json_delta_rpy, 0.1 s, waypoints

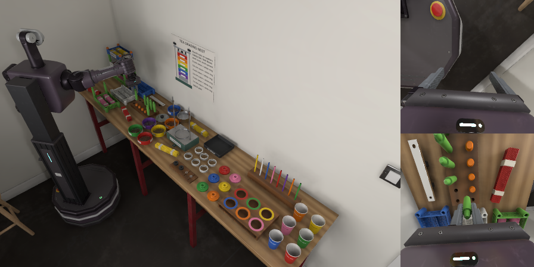R 503 -358 916, 0 -1 -100, -81 58 -1, 19. L 74 293 393, 0 0 -100, 0 100 0, 110. Base. Camera -1198 -1250 2101, 73 16 -66, 21 -98 0

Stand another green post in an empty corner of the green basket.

{"right": {"position": {"x": -37.9, "y": 65.5, "z": 8.9}, "rotation": {"roll": 0.0, "pitch": 0.1, "yaw": 0.4}, "grip": 0.00}, "left": {"position": {"x": 0.3, "y": 0.0, "z": 0.3}, "rotation": {"roll": -0.1, "pitch": -0.1, "yaw": 0.0}}}
